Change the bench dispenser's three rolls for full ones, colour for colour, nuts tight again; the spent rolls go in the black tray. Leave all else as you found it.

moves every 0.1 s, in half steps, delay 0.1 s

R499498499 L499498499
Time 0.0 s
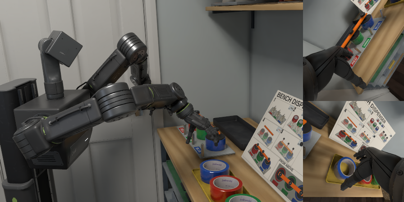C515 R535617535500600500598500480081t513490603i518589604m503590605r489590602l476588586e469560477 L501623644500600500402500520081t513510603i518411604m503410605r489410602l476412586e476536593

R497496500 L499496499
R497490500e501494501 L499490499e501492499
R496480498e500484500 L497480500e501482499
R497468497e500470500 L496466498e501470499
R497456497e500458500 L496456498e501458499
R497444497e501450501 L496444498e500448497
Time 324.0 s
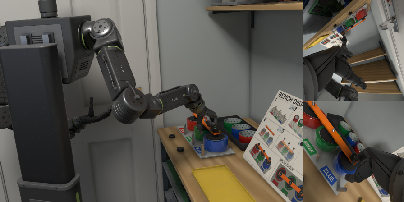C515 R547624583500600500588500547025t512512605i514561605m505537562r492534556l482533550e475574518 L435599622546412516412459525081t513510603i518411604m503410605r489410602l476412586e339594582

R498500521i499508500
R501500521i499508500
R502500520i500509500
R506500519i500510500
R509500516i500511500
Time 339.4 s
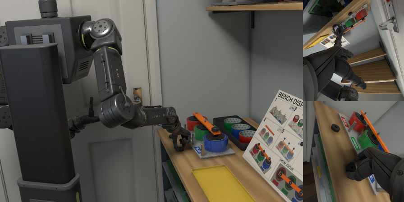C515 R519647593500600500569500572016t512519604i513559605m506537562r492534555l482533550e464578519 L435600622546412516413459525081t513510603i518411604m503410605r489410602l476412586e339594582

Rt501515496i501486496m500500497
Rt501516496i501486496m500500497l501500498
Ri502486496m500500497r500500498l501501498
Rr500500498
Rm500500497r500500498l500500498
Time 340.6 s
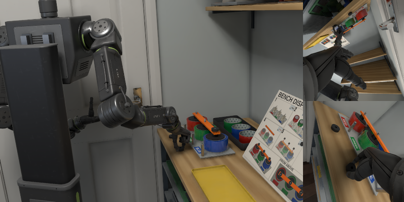C515 R519646593500600500569500572014t512520604i513557605m506537554r492534549l482534544e464578518 L435600622546412516412459525081t513510603i518411604m503410605r489410602l476412586e339594582

R523382522
R549386544500502500500
R575400567500504500500r499501499
R597422585500506500500
R608436594500506500500
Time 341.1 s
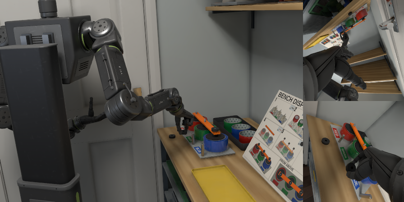C515 R525627598500600500570500572015t512520604i513557605m506538553r492535548l482535543e472575518 L434599622546412516412459525081t513510603i518411604m503410605r489410602l476412586e339594582

R611446597500506500500
R605452594
R589470579501504499500
R568490559501504499500
R542510537
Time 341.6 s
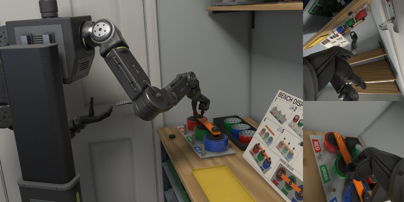C515 R546617616499600500572501569015t512520604i513557605m506538553r491535547l482535543e493578534 L435600622546413516413459525081t513510603i518411604m503410605r489410602l476412586e339594582

R520520519
R507520507
hold
hold
hold
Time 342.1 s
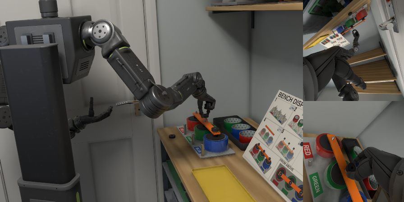C515 R551620620499600500573500568015t512520604i513557605m506538553r491535547l482535543e496578540 L435600622546413516413459525081t513510603i518411604m503410605r489410602l476412586e339594582

hold
hold
hold
R496498498
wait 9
R497500500
R496504498
R496508498
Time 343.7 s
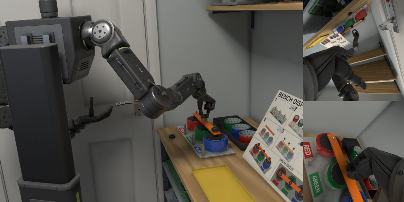C515 R551620620500600500573500569015t512520604i513557605m506538553r491535547l482535543e496579540 L435600622546413516413459525081t513510603i518411604m503410605r489410602l476412586e339594582

R496512498
R497512500
R497514500
R497514500
hold
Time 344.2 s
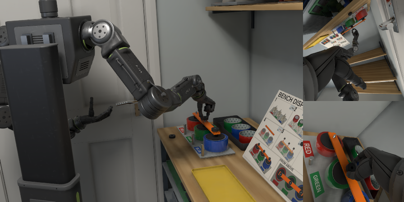C515 R551623620499600500573500568015t512520604i513557605m506538553r491535547l482535543e495579540 L435600622546413516413459525081t513510603i518411604m503410605r489410602l476412586e339594582

R497506500
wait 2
R499498499
hold
Rt501512497i502487497r500501500
Rt500505499i501495499
Rt500499500i500501500r500499500
Rt500499500i500501500r500499500
Rt500498500i500502500
Rt500498500i500502500
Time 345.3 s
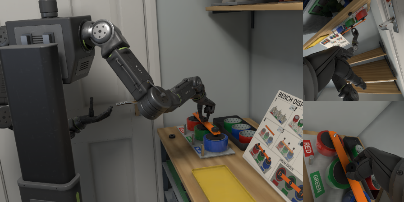C515 R551624620500600500573500568018t512518604i513560605m506538553r491535547l482535543e495580540 L435600622546413516413459525081t513510603i518411604m503410605r489410602l476412586e339594582

Rt500496500i500505500
Rt500494500i500506500m500499504r500500502l500499503
Rm500498506r500499505
Rm500498506r500499504l500498505
Rm500500505
Rm500500504r500500502l500500502
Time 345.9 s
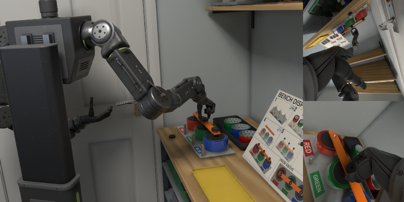C515 R551624620500600500573500568026t512512604i513566605m506536559r491534551l482533547e495580540 L435600622546413516413459525081t513510603i518411604m503410605r489410602l476412586e339594582

Rl501500501
R496498496r500500502l501500501
R495498491r500500502
R493496487l500500501
R492496486r500500502l500500501
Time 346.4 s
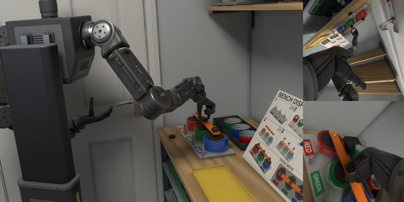C515 R551624620500600500573500568027t512512604i513566605m506536562r492534554l482533549e495580540 L435600622546413516413459525081t513510603i518411604m503410605r489410602l476412586e339594582

R492496486
R491498484
R494498484
R495498483
R495498483
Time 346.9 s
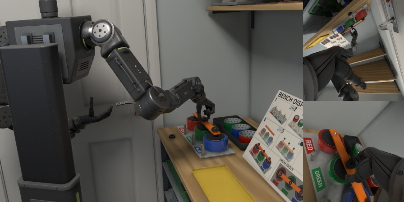C515 R550624617500600500573500569028t512512604i513570605m506536562r492534555l482533550e493579537 L435600622546413516413459525081t513510603i518411604m503410605r489410602l476412586e339594582

R495498480i500495500
R494498481i500494500
R491498481i500492500
R488498484i500491499
R486498485i501490499
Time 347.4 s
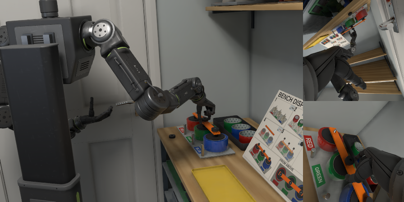C515 R549624614500600500573500568030t512512604i512572605m506536562r492534555l482533550e492578535 L435600622546413516413459525081t513510603i518411604m503410605r489410602l476412586e339594582

R485498487i501489499
R484498488i502490500
R480498494i502491500
R479498495i502493500
R479498501i502496500
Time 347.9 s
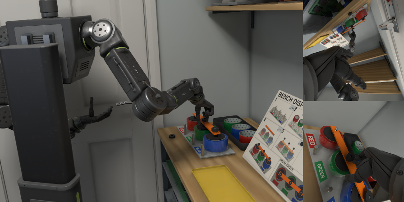C515 R547624611500600500573500568025t512512604i512563605m506536562r492534555l482533550e490578532 L435600622546412516413459525081t513510603i518411604m503410605r489410602l476412586e339594582

R479500501i502498500
R480500502i502501500
R483500505i501503500
R486498508i499506500
R487498509
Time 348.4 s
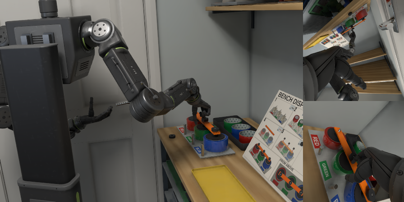C515 R544624612500600500573500568024t512512604i514561605m506536562r492534555l482533550e488579531 L435600622546413516412459525081t513510603i518411604m503410605r489410602l476412586e339594582

R487500512i499506501
R487500515i499506501
R491500517i500507501
R495500518
R499500520i500508500
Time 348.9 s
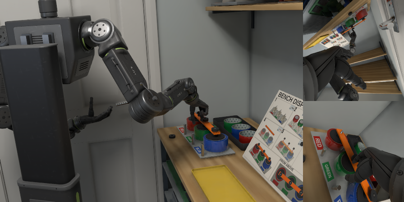C515 R542624613500600500573500568025t512512604i512563605m506536562r492534555l482533550e488580532 L435599622546412516412459525081t513510603i518411604m503410605r489410602l476412586e339594582

R501500521e512500513
R502500520i500510500
R506500519i500511500
R511500517i500513500
R514500515i499513500
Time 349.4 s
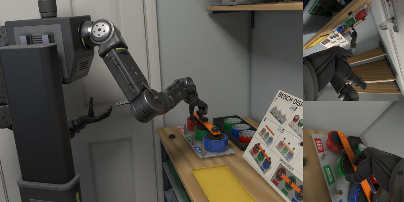C515 R542624617500600500573500569025t512512604i514562605m506536562r492534555l482533550e489580535 L434599622546412516412459525081t513510603i518411604m503410605r489410602l476412586e339594582

R516500512i498513500
R517500509i497510500
R518500505
R517498501i497503499
R516498499i498500499
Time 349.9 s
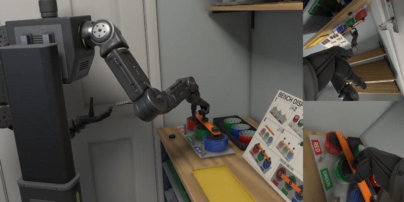C515 R544624619499600500573500569031t512512604i513575606m506536562r492534555l482533550e491580537 L435600622546413516413459525081t513510603i518411604m503410605r489410602l476412586e339594582

R516498499i498497500
R514498498i500495500
R513498493i500493500
R512498492i501493500
R510498488i500493500
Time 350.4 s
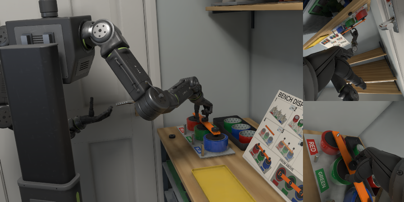C515 R548624619500600500573500569030t512512604i512572605m506536562r492534555l482533550e493580538 L435600622546413516413459525081t513510603i518411604m503410605r489410602l476412586e339594582

R509498486i500493500
R504498483i500493500
R502498482i500493500
R498498480i500492500
R497498481i501492500
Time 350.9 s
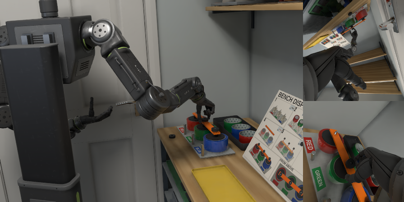C515 R550624617500600500573500569029t512512604i512570605m506536562r492534555l482533550e493579537 L435600622546413516413459525081t513510603i518411604m503410605r489410602l476412586e339594582

R494498481i501491500
R489498483i501490500
R487500482i501490500
R485500484i502490499
R484500485i503490499
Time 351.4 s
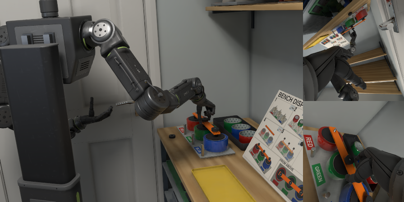C515 R549624613500600500573500568028t512512604i511568606m506536562r492534555l482533550e492578534 L435600622546413516413459525081t513510603i518411604m503410605r489410602l476412586e339594582

R481498491
R480498494
R478498496
R479500498i502499500
R480500499i501501500
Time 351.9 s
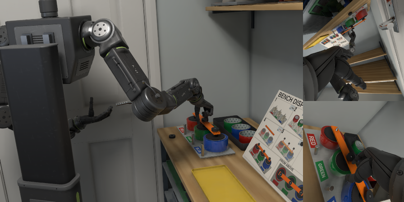C515 R547624611500600500573500568023t512512604i513559605m506536562r492534555l482533550e490578532 L435600622546412516413459525081t513510603i518411604m503410605r489410602l476412586e339594582

R481500503i501504501
R484500506i500505501
R486500508i500505501
R485500511i499506500
R484500512i499507500
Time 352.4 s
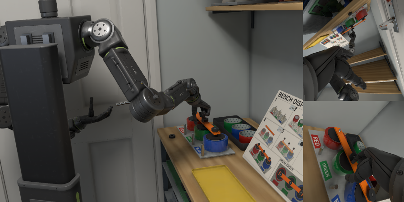C515 R544624612500600500573500568024t512512604i514561605m506536562r492534555l482533550e488579531 L435599622546412516413459525081t513510603i518411604m503410605r489410602l476412586e339594582

R487500515i499507500
R491500517i500508500
R495500518
R498500518i500509500
R499500520i500509501
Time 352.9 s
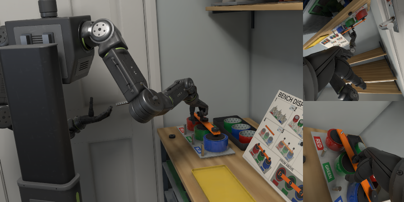C515 R542624614500600500573500568025t512512604i513563605m506536562r492534555l482533550e488580533 L435599622546412516412459525081t513510603i518411604m503410605r489410602l476412586e339594582

R503500519i500510501
R506500519i500511501
R511500517i499512500
R514500515i499513500
R515500513i498513499
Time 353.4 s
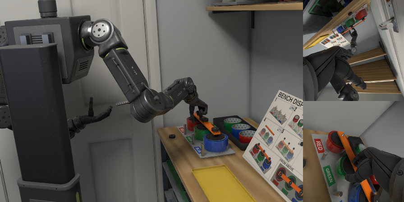C515 R542624617500600500573500569026t512512604i514565606m506536562r492534555l482533550e489581535 L434599622546412516412459525081t513510603i518411604m503410605r489410602l476412586e339594582

R517498509i497510499
R518498505
R517498504i497502500
R517498501i498499500
R514498498i498496500
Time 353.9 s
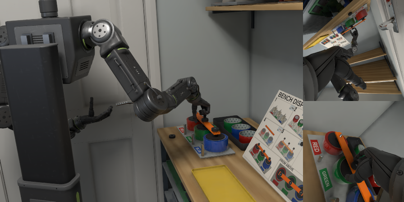C515 R545624619499600500573500569032t512512604i512576605m506536562r492534555l482533550e491580537 L435600622546413516413459525081t513510603i518411604m503410605r489410602l476412586e339594582

R514498495i500494500
R513498493i500494500
R512498492i501494500
R509498489i501493500
R506498486i501493500
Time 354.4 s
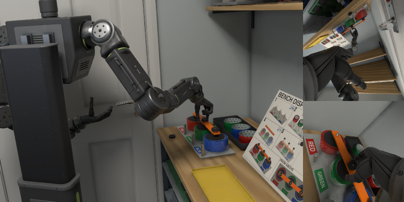C515 R548624618499600500573500569029t512512604i512571605m506536562r492534555l482533550e493580538 L435600622546413516413459525081t513510603i518411604m503410605r489410602l476412586e339594582

R504498483i500493500
R502498482i500492500
R501498480
R497498481i500491500
R494500481i500490500
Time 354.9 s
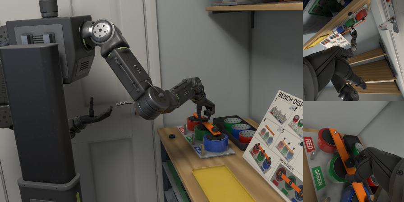C515 R550624616500600500573500569029t512512604i512570605m506536562r492534555l482533550e493579536 L435600623546413516413459525081t513510603i518411604m503410605r489410602l476412586e339594582

R489500483
R487500482i502490499
R485500484
R482498487i503490499
R481498491
